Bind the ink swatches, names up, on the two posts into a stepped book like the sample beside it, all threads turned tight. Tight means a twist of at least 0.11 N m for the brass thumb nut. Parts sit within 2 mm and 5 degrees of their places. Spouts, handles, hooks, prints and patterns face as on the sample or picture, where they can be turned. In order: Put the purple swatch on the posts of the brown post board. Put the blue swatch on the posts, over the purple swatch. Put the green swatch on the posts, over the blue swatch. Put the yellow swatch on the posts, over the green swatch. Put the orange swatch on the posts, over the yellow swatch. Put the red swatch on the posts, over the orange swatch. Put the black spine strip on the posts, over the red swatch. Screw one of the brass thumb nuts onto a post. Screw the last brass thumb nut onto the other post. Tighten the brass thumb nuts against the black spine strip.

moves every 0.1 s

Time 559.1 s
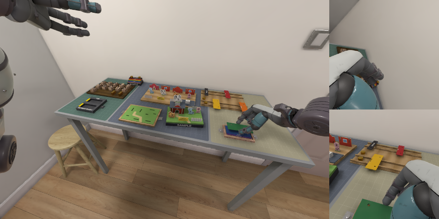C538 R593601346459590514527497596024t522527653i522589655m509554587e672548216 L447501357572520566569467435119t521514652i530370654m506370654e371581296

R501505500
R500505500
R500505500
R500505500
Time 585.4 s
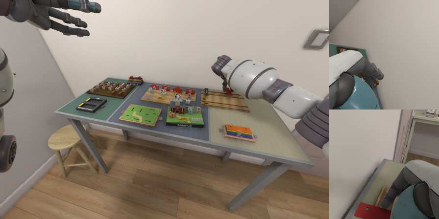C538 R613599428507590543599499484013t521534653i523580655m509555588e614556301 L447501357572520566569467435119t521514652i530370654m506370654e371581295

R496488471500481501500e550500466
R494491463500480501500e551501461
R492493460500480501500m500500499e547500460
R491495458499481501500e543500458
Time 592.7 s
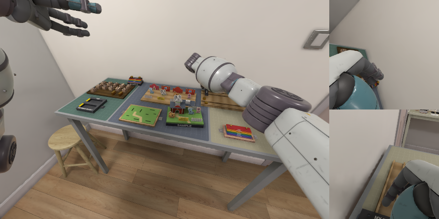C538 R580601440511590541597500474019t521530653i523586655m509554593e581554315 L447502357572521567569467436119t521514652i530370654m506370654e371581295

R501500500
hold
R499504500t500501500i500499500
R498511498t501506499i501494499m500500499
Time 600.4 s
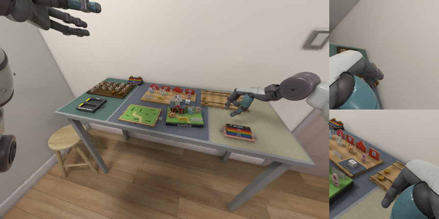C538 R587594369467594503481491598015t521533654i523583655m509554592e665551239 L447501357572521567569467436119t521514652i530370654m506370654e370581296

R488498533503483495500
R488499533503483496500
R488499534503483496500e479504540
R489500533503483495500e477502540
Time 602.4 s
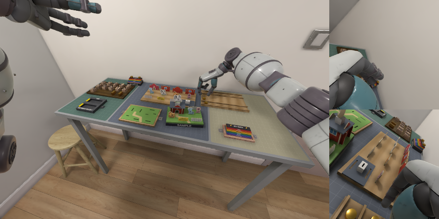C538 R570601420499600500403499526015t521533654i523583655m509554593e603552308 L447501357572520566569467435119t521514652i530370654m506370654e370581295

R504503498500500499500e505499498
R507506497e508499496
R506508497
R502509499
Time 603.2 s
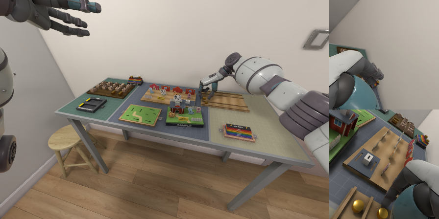C538 R572607419500600500403500526015t521533653i523583655m509554593e605554306 L447501357572520566569467435119t521514652i530370654m506370654e371581296

hold
hold
R500501500
R500502500
hold
hold
R500501500t500500499
R500499500
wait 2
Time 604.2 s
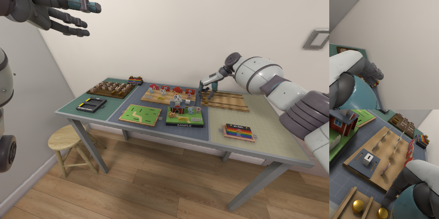C538 R572607419500600500403500526015t521533653i523583655m509554593e605554306 L447501357572520566569467435119t521514652i530370654m506370654e370581296

hold
Rt500502500i500498500
Rt500505501i500494501
Rt500508501i501491501
Rt500508501i501495500
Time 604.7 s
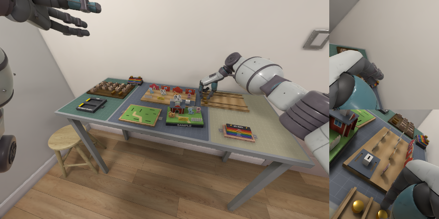C538 R572607419500600500403500526007t521538654i523577656m509554593e605554306 L447501357572520566569467435119t521514652i530370654m506370654e370581296

Rt500504500i501495499
Ri501494499
Rt501504498i501491498m500500497
Ri501492498m500499496
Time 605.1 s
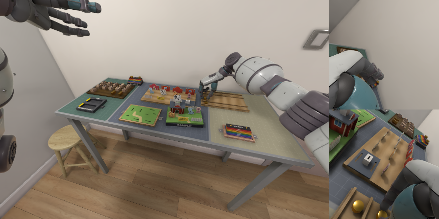C538 R572607419500600500403500526006t521538654i524575655m509554591e605554306 L447501357572520566569467435119t521514652i530370654m506370654e370581296

R500499500t501507498i501492498m500500496
R500495500m500500496
R500491500
R500489500i501494499m500500496
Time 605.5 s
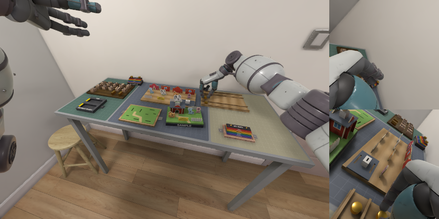C538 R572604419500600500403500526005t521538654i524574655m509554586e605553306 L447501357572520566569467435119t521514652i530370654m506370654e370581295

R501485497500496500500
R502480492500488500500
R503477481500483500500
R505479467500481500500e523494489
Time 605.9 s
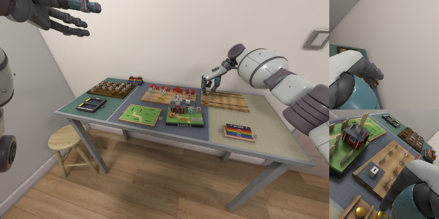C538 R573595413500600501400500507005t521539653i524574656m509554584e606549306 L447501357572520566569467435119t521514652i530370654m506370654e371581295

R509484456499481500500e536499480
R511489449499481500500t501506499e540504476
R511494447499481500500m500501500e538508475
R510497446498481501500e535507474
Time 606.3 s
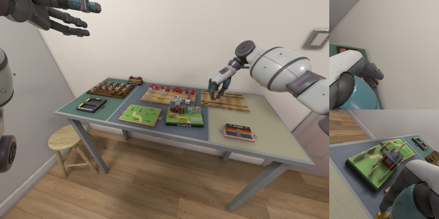C538 R577591392501600502402501479006t521538654i524574656m509555584e622551296 L447501357572520566569467435119t521514652i530370654m506370654e370581295

R510500446498480501500t501506499i500495499e532507474
R510502446498480501500t501505499i500496499m500500502e529507474
R510504446498481500500t501504499e527508474
R510506446498481500500m500499503e525507474
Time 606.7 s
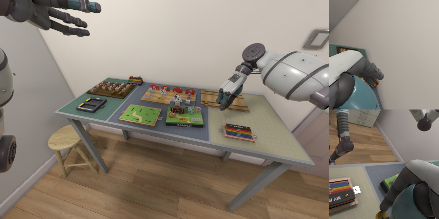C538 R581592368501600502412501452006t522538654i524574656m509555586e636553284 L447501357572520566569467435119t521514652i530370654m506370654e370581295

R510509451498480500500m500499503e521507476
R508509460498480501500t500504499m500500503e514507483
R505511471498481501500t500503499i500497499e506505493
R503512481498481500500m500500502e503495497
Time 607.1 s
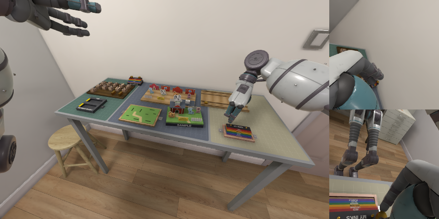C538 R584596353500600501430501429006t522538654i524574656m509554589e643556276 L447501357572520566569467435119t521514652i530370654m506370654e370581296

R501510489499480500500e498484506
R501504496499478500500t501506499i501495499e494476511
R500500499499474500500t501508498i501494498m500500498e490469515
R500499500499468499500m500500496e485461519
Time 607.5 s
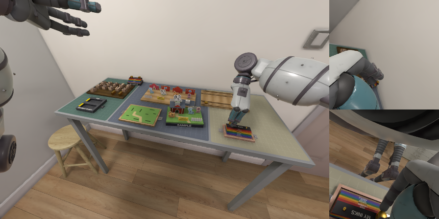C538 R584598351499600500461500408005t522538654i524574656m509554589e642546280 L447501357572520566569467436119t521514652i530370654m506370654e370581296

R501500500500467499500i501494498e485460517
R500499500500471499500m500500497e487463512
R501500499500481499500i501493498m500501497e491476508
R500499500500492500500
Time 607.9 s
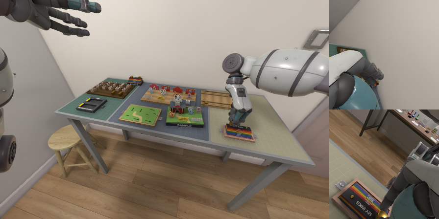C538 R584598351500600500496500400005t522539653i524574655m509555584e637532285 L447501357572520566569467435119t521514652i530370654m506370654e371580296

hold
hold
R500500500500500499500
hold
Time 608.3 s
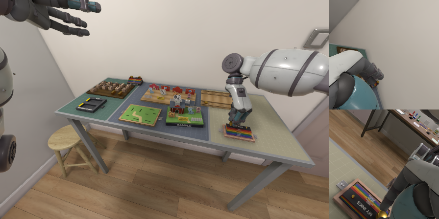C538 R584598351500600500497500400006t522539653i524574655m509555584e636531285 L447501357572520566569467435119t521514652i530370654m506370654e370580296

R500500500500500500500
Re499497501
R502501500e500493499
R502502500e499491500
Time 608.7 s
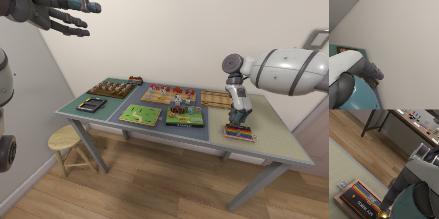C538 R585598351500600500497500400006t522539653i524574655m509555584e636530285 L447501357572520566569467435119t521514652i530370654m506370654e370581295

R501503500e498491501
R500503501e498492501
R500503501e498493501
R500503500e498493501
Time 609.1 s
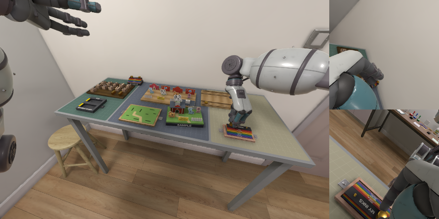C538 R585600351500600500497500400006t522539653i524574655m509555584e635527285 L447501357572520566569467435119t521514652i530370654m506370654e370581296

R500501500e497491502
Re498493501
hold
hold
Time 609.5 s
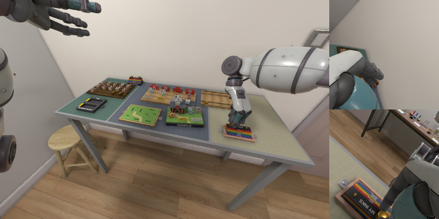C538 R585600351500600500497500400006t522539653i524574655m509555584e635524286 L447501357572520566569467435119t521514652i530370654m506370654e371581296

hold
R500501501500514500500
R499501501500529500500
R500501501500542500500e518506483
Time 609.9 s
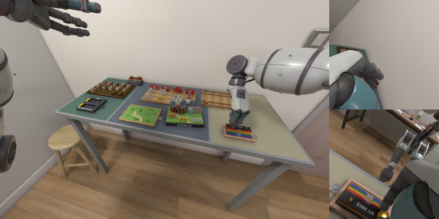C538 R584600351501600500469500405006t522539653i524574655m509555584e637526284 L447501357572520566569467435119t521514652i530370654m506370654e371581295

R500501501500551500500e525503474
R500501500500554501500e530501466
R500501500500555501500
R500500501501556501500e534500454 Le500499500
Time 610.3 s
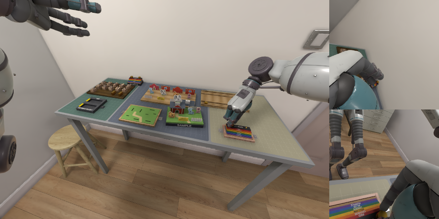C538 R584600352502600499409501458005t522539653i524574656m509555584e648526271 L447501357572520566569467435119t521514652i530370654m506370654e370581295

R500501500501555501500
R500501500501552501500e528496452
R501501500501548501500
R501501500502542501500e516491465
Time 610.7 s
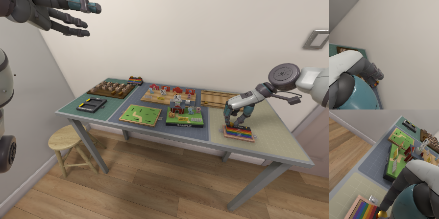C538 R584600352501600499405501531005t522539653i524574656m509555584e659524253 L447501357572520566569467435119t521514652i530370654m506370654e370581296

R501501500502536501500
R500501500501532501500e507487479
R501501500501529500500
R501501500501518500500
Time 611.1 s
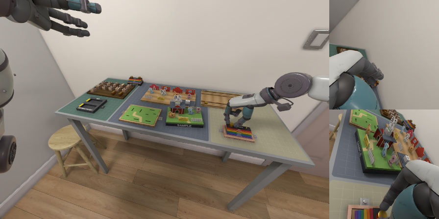C538 R584600352500600499428500570005t522539653i524575656m509555584e663518243 L447502357572520566569467435119t521514652i530370654m506370654e370581295

R500501500501506500500
hold
hold
R501501500500511500500
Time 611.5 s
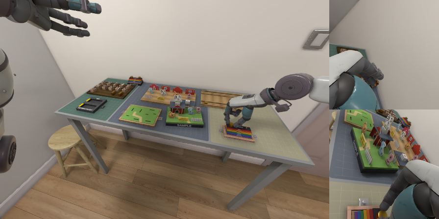C538 R584600352500600500431500573005t522539653i524574656m509555584e663518242 L447501357572520566569467435119t521514652i530370654m506370654e370581295

R501501500500523499500e502496493
R501501500500527499500e504506493
R501501500501527500500e505514494
R501501500501529500500e504519498
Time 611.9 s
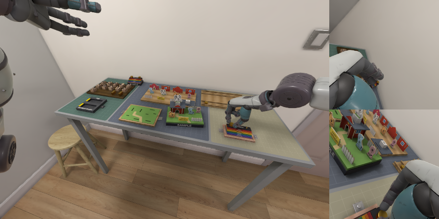C538 R584600351499600500465500594005t522539653i524575656m509555584e664519240 L447501357572520566569467435119t521514652i530370654m506370654e371581296

R501501500500532499500e502524505
R501501500500533499500
R501501500501536499500
R501501500501541499500
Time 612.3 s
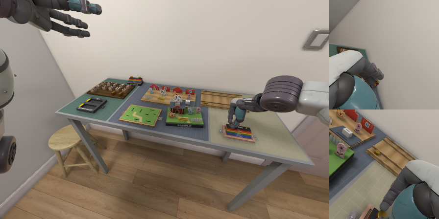C538 R585600352499600500517500599005t523539653i524575656m509555584e663526244 L447502358572520566569467435119t521514652i530370654m506370654e370581295

R501501500500545499500e482495537
R501501500500549499500t499505499i501493498e475491546
R500501500499553498500e469491552 Le501501501
R500501500499554498500
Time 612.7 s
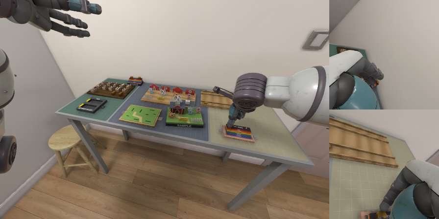C538 R585600352498600501580501560006t522538653i524574655m509555584e654523262 L447502357572521566569467436119t521514652i530370654m506370654e371581295

R500502499499553498500e467500547
R500501499499545498500e468490539 Le500499500
R499501499498534498500e471478529
R500500500498518499500
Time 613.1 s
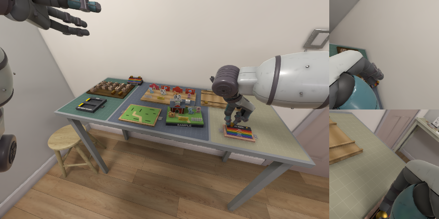C538 R585600351500600501600500504006t521538653i524574655m509555584e642518277 L447501357572521566569467436119t521514652i530370654m506370654e371580296

R500500500
hold
R500501500500500500500
hold
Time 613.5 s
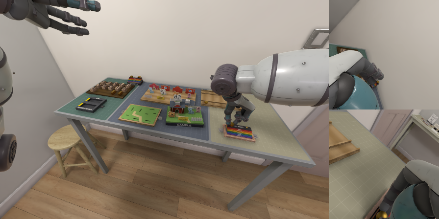C538 R585600351500600500600500502006t521538653i524574655m509555584e640517279 L447500357572520566569467435119t521514652i530370654m506370654e371580296

hold
Rt501505499i500496499
Rt500501500i500499500
Rt500499500i500501500
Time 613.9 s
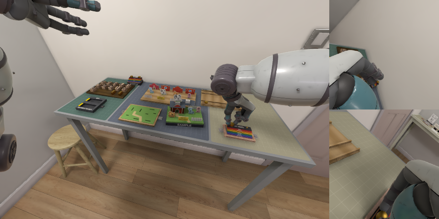C538 R585600351500600500600500502008t521537654i524575656m509555584e640517279 L447500357572520566569467435119t521514652i530370654m506370654e371580296

hold
Rt500499500i500501500
Rt500499500
Rt500496500i499503500
Rt500492500i499509499m500500503
Rt500494499
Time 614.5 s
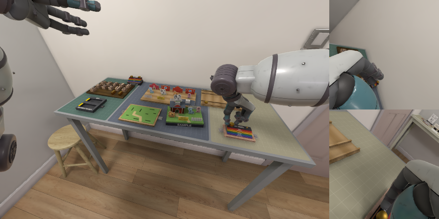C538 R585600351500600500600500502016t521531654i523581655m509555585e640517278 L447500357572520566569467435119t521514652i530370654m506370654e371580296

Rt500498500i499505500
Rt501502500m500500503
hold
R500499500500498500500t500502500m500500503
R499495500500492500500m500500503
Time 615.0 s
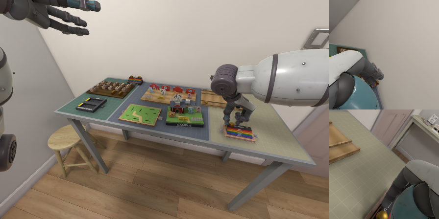C538 R585600351500600500600500503017t522532653i523584655m509555589e640517278 L447500357572520566569467435119t521514652i530370654m506370654e371580296

R499491500500482500500e509492488
R499494500500466500500m500500502e518490476
R500498499500454501500m500500502e527495464
R501502499500448501500
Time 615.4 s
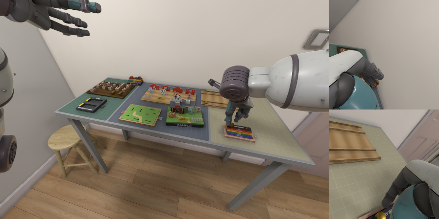C538 R584598351500600499588500548016t521533653i523584655m509555592e647515269 L447501357572520566569467435119t521513652i530370654m506370654e371581296

R501500500501447501500e534507450
R500501499501449501500
R500500500500452502500e527513454
R500500500500456502500
